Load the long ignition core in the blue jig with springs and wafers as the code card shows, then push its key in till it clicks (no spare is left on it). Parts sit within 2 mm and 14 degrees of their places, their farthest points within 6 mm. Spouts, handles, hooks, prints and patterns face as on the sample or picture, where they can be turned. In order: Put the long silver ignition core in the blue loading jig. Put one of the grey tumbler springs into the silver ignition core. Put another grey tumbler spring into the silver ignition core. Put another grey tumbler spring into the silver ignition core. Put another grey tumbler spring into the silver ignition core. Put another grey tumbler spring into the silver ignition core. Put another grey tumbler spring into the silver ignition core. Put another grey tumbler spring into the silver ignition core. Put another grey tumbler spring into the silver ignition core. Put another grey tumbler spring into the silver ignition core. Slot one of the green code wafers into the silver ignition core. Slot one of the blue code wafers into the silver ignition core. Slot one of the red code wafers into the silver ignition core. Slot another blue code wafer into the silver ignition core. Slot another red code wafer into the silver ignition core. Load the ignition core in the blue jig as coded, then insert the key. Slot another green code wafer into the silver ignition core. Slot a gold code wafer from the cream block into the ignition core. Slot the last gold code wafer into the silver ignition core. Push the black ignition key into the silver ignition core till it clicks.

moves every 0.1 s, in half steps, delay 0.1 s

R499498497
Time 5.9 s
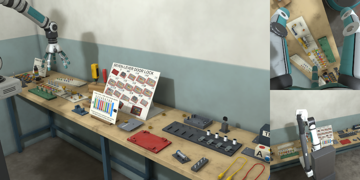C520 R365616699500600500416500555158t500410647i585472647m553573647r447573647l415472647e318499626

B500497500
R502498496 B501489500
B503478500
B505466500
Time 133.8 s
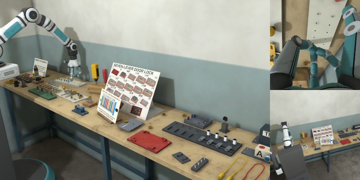C520 R374666791501600502599498516000t500495632i589471645m506506633r493504633l400467640e320533737

R521492388501482496500
R524496387502480494500t500510490m490490488r511491487
R524498387502480494500r511490487
R521498388502478494500t500511491
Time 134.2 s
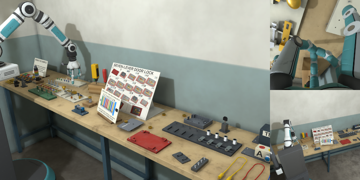C520 R379663767504600505595495529000t500495632i589471645m506506632r493504633l400467640e321524724

R521498388502478494500
R521498388502478494500
R523498389502478494500
R521500388503476493500
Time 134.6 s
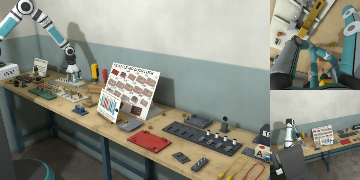C520 R384663743507599508589490544000t500495632i589471645m506506633r493505633l400467640e323520712

R521498388501476492500
R521498388501476492500
R521500388501478492500
R522500386501478492500
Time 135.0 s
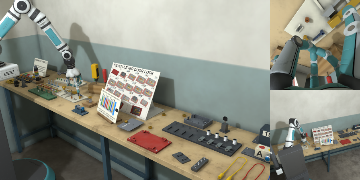C520 R389663719511599512579484559000t500495632i589471645m506506633r493505633l400467640e326518699

R521498388500478494500
R521498388500478494500
R521498388499480491500t500510491m489489487r512490486
R520500390499480491500
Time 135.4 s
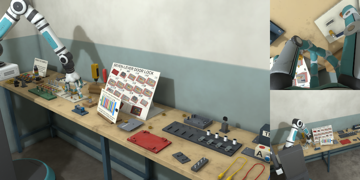C520 R394663694514598515568479571000t500495632i589471645m506506633r493505633l400467640e328518685

R520502390500482494500
R520504390500484494500
R519510400498486495500
R514516415498488495500
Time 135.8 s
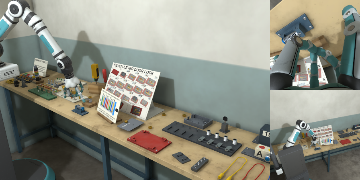C520 R399664670517597518556475579000t500495632i589471645m506506633r493504633l400467640e329521672

R510532444500492496500
R507542473
R505540493
R504528501498500499500t500510492r512490485
